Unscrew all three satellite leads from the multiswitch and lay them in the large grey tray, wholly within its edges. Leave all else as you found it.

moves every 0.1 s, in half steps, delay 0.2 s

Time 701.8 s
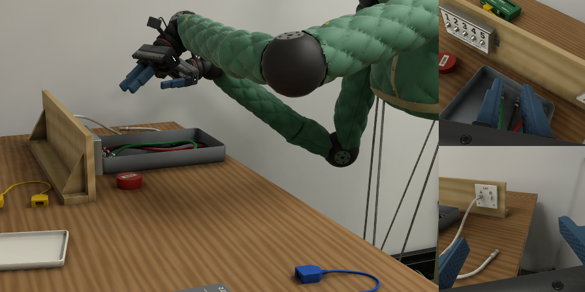C515 R450579750420507440441474576110e598644796 L445571651439558445433500574022e534543568

hold
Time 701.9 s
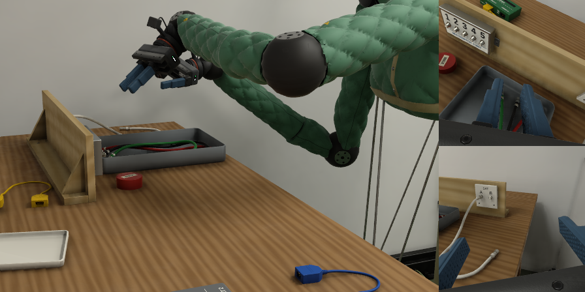C515 R450579750420507440441474576110e598644796 L445571651439558445433500574022e534543568

done
